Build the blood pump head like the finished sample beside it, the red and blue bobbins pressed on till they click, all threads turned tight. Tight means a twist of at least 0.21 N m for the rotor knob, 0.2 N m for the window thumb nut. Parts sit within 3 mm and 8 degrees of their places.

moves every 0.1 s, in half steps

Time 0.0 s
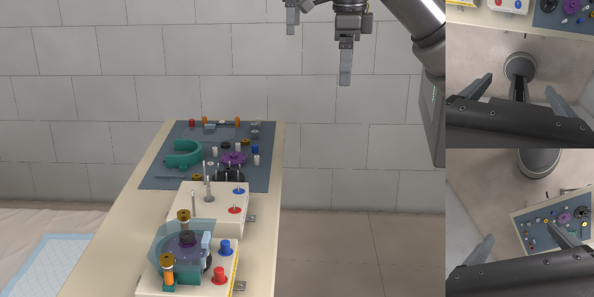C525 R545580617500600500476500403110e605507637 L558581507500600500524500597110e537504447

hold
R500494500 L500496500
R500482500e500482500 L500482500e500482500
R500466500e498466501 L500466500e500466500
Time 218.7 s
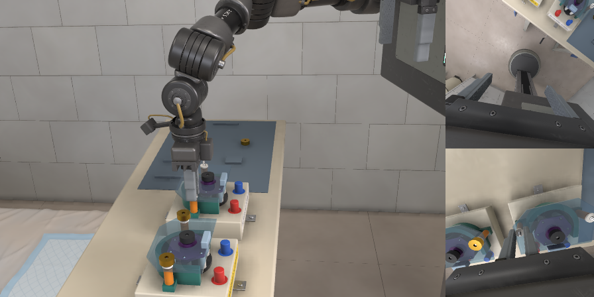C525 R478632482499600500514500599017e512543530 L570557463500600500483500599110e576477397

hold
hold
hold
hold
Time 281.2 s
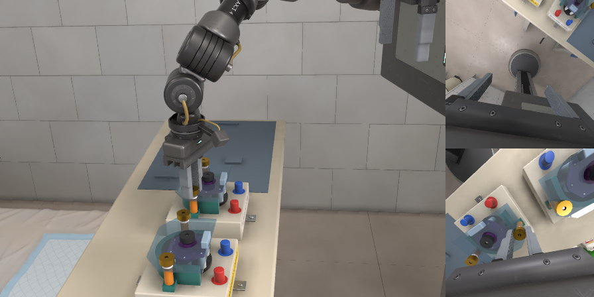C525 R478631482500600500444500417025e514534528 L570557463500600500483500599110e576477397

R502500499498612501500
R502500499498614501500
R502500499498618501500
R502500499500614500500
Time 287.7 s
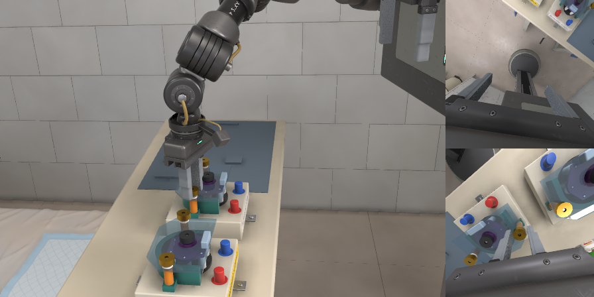C525 R478631482500600500455500411031e514534528 L570557463500600500483500599110e576477397

R500500500500500500469
hold
hold
R500500500
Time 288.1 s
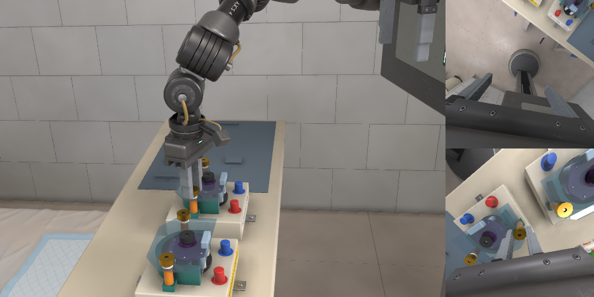C525 R478631482500600500455500411025e514534528 L570557463500600500483500599110e576477397

R500500500
hold
hold
R500500500500548500500
R500500500500594500500
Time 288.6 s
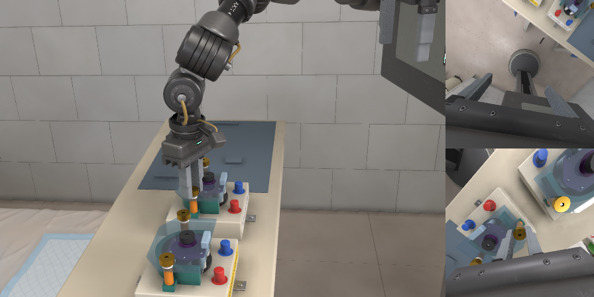C525 R478631482500600500444500417025e514535529 L570557463500600500483500599110e576477397

R500500500498612501500
R500500500498614501500
R500500500498614501500
R500500500498616501500
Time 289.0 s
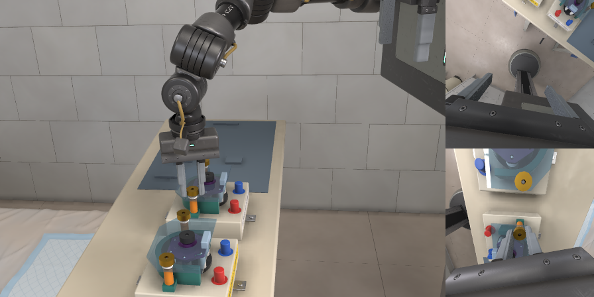C525 R478631482500600500400500495025e512541530 L570557463500600500483500599110e576477397

R500500500498614501500
R500500500498614501500e498510504
R500500500498616501500e500500503
R500500500500614500500e499500498
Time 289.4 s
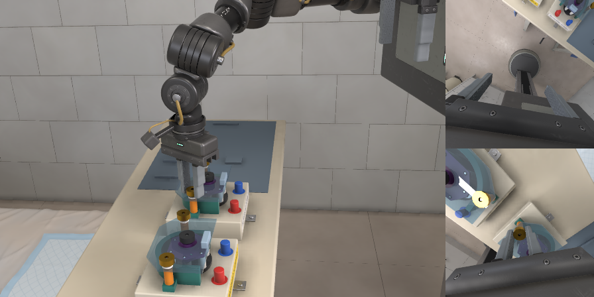C525 R478631482500600500430500571025e512543531 L570557463500600500483500599110e576477397

R500500500500616500500e499500498
R500500500500614500500e503500498
R500500500500614500500e502496499
R500500500500614500500
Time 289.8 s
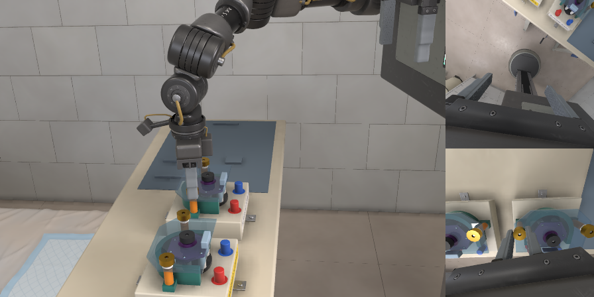C525 R478631482500600500505500600025e512543530 L570557463500600500483500599110e577478397

R500500500500616500500e496502501
R500500500498616501500e500496503
R500500500498614501500e500494503
R500500500500614500500e500498500 Le502504499
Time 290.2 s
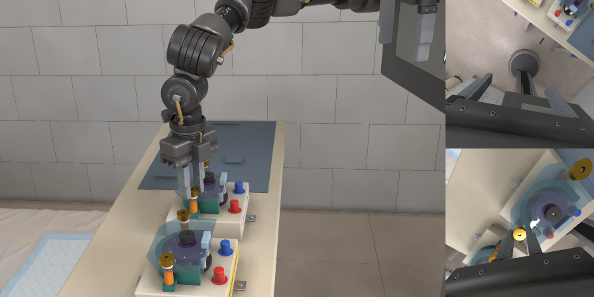C525 R478631482500600500578500563025e512543530 L570557463500600500483500598110e576476398

R500498500500616500500
R500498500500614500500e500502500
R500498500498614501500e498494504
R500498500498616501500e500494500 Le498498501
